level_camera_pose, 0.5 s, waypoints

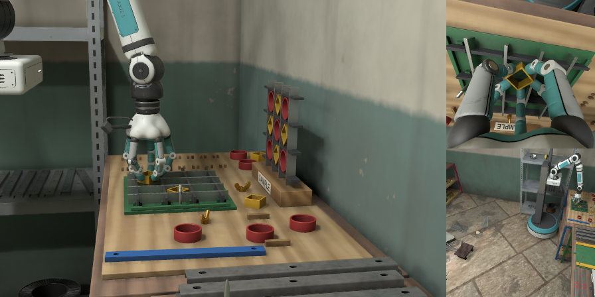R -177 348 1315, 1 100 0, 57 -1 82, 38, tips 0 -27 147, 25 -8 146, 15 22 146, -16 22 146, -25 -8 146. Base. Camera 414, 0 21 98, 100 -1 0
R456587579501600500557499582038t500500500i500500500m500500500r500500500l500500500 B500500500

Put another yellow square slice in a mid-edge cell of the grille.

R456590579501600500557499582023t500512495i485503493m498487495r501488496l514504493
